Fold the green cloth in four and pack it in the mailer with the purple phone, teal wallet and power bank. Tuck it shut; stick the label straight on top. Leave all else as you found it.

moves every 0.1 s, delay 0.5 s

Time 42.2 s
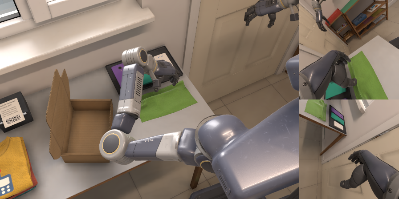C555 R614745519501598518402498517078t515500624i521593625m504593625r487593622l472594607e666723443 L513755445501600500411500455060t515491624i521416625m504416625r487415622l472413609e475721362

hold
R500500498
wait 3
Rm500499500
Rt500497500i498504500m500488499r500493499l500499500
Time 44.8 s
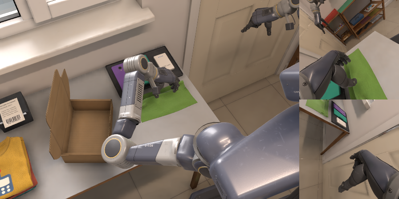C555 R614757519501598517402498517070t515488623i516601625m506543574r490540566l479539560e666734442 L514767445501600500410500457060t515491624i521416625m504416625r487415622l472413609e475732363

hold
hold
Rt500502501i499499500 L496506500500501500500
Rt500511501i499496500 L493511501501502501500
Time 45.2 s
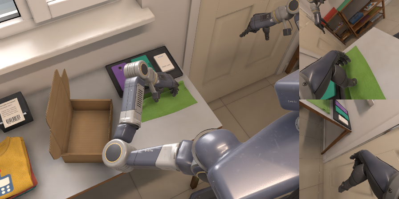C555 R614763519502598517402498517070t515488623i516601625m506543574r490540566l479539560e666741443 L514773445501600500410500457060t515491624i521416625m504416625r487415622l472413609e475739363

Rt500511501i500497500 L495514500
Rt500507501i500500499 L498514500500501500500
L499512499
Ri500504498 L500509499
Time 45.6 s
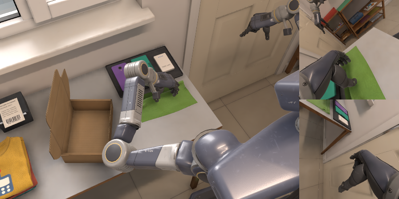C555 R614763519502598517402498517070t515488623i516601625m506543574r490540566l479539560e666741443 L514773444501600500410500457060t515491624i521416625m504416625r487415622l472413609e475739363

Ri500509498
Rt500502500 L500502499
Rt500500499i500507498 Lm500499500
Rt500509501i500494501m500500499r500500499l500501499
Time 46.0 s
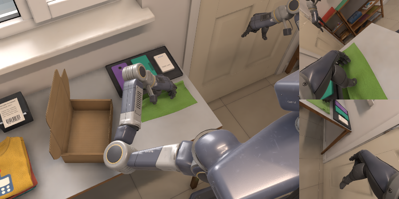C555 R614763519502598517402498517056t515497625i515593627m506543574r490540566l479539560e666741443 L511779445500600500409500459060t515491624i521416625m504416625r487415622l472413609e476741363

Rt500502500i500498500m500501500r500501500
Ri500500499m500500501r500500501 Li499499500m500499501
Ri500505498m500500501r500500501
Ri500505498l500499500 Lt500498500i499500500m500500501r500501500l500501500
